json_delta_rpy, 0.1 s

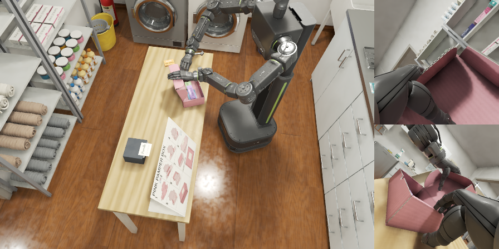R 541 -92 56, 34 51 -79, 43 66 61, 51, tips 13 8 105, 18 70 105, 4 72 105, -10 71 102, -23 73 92. L 647 29 150, 73 -16 -66, -64 16 -75, 81, tips 13 11 103, 17 -91 103, 3 -89 105, -11 -90 102, -23 -88 86. Base. Camera 879 1112 1448, -14 -50 -86, -96 27 1

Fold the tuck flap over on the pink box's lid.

{"right": {"grip": 0.44}, "left": {"position": {"x": -0.1, "y": -0.3, "z": 0.4}, "rotation": {"roll": 0.1, "pitch": -0.4, "yaw": -0.1}}}
